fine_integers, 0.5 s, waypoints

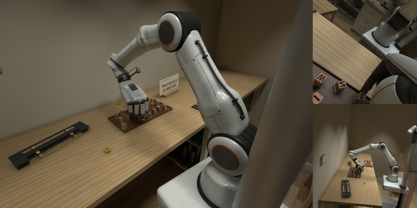R 530 56 837, 0 0 -100, -99 -15 0, 4, tips 21 47 176, 23 82 178, 9 62 101, -14 57 90, -30 56 81. Base. Camera -101 355 1264, 75 -48 -46, -54 -84 -2
53025,5598,83671,-23840,20437,-65,381,2142,4689,17647,2256,8209,17772,904,6192,10081,-1402,5683,9015,-2993,5579,8070,0,0,0

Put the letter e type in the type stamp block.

52895,4959,85348,-23841,20425,-61,0,2230,5143,17540,2341,7886,17723,915,6223,9316,-1391,5778,8357,-2988,5736,7532,-10,3,0
